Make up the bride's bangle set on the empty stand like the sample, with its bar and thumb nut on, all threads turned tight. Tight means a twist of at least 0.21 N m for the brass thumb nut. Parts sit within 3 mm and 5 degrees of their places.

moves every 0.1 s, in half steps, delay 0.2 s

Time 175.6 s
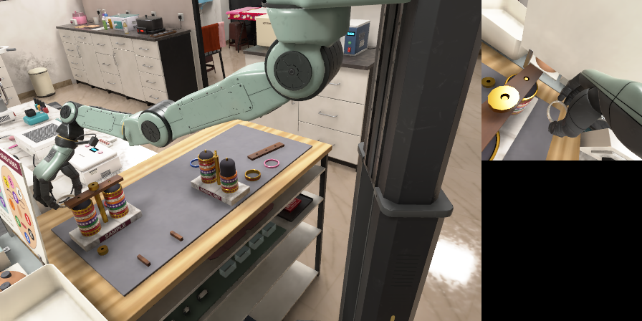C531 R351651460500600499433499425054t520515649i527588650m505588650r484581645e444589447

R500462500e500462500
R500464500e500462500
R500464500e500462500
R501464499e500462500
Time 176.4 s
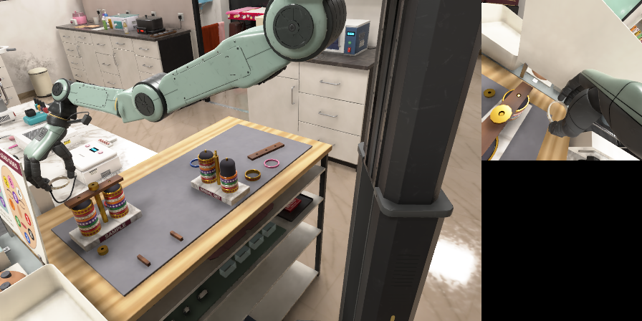C531 R352634460500600499433499425054t520515649i527588650m505588650r484581645e444572447

R500462500e500460500
R500460500e500460500
R500458500e500460500
R500462500e500460500
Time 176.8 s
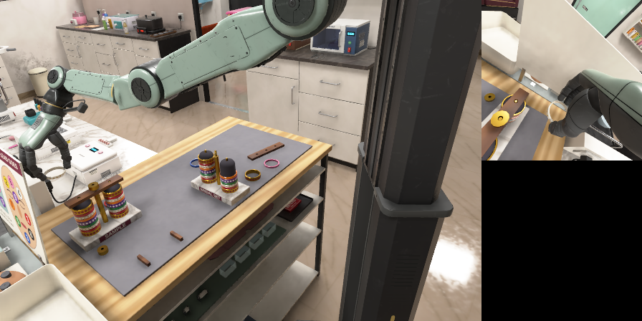C531 R351625460500600499433499425054t520515649i527588650m505588650r484581645e444563447

R500464500e500462500
R501464499e500464500
R500460500e500462500
R500462500e500460500
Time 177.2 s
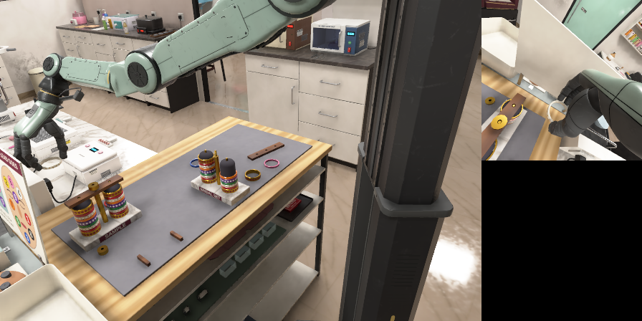C531 R351617460500600499433499425054t520515649i527588650m505588650r484581645e444554447

R500470500e499458501
R501480499e499464501
R500488500e500480500
hold
